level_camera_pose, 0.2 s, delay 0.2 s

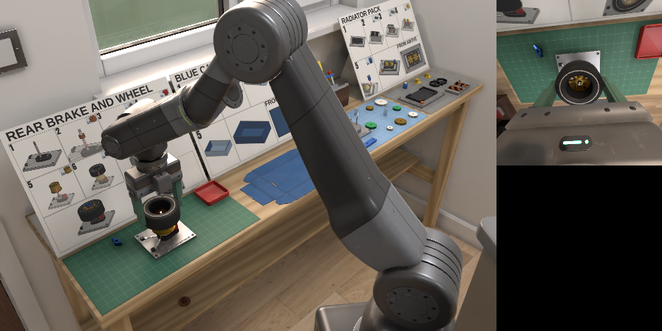R -214 654 775, 0 100 0, 76 0 65, 84. Camera 741, -2 57 82, 100 3 0
R446663444500600500576500565084

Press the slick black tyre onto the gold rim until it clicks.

R447666444500600500576500565074
